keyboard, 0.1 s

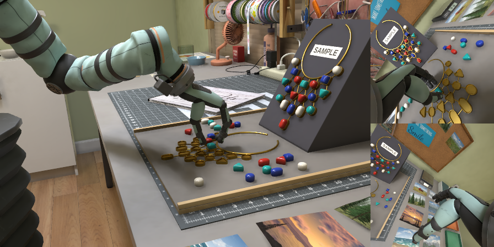R 23 -40 451, 0 100 0, 100 0 -10, 81, tips 13 -10 103, 18 89 104, 3 90 105. L 32 249 684, 0 100 0, -97 0 -25, 21, tips 13 -23 104, 18 -56 105, 3 -56 105. Camera 286, -2 30 95, 100 7 0

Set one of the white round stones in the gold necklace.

L> r6 s4 e1 z2
